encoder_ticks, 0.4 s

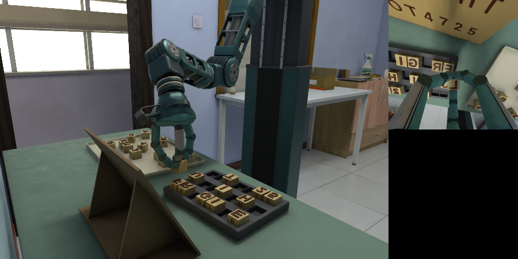R joints -8 27 81 33 -85 126, 548 128 83, -1 0 -100, -40 -92 0, 21, tips 0 -10 152, 9 5 153, -32 19 153. Torso joints 701. Base. Camera 960 600 332, -69 -68 -27, -70 71 1
1955,2354,2970,2427,1077,3483,21,0,-10,152,9,5,153,-32,19,153,701,0,0,2048

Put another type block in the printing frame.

1790,2447,2785,2323,1279,3666,7,0,-6,150,3,1,150,-19,11,149,701,0,0,2048
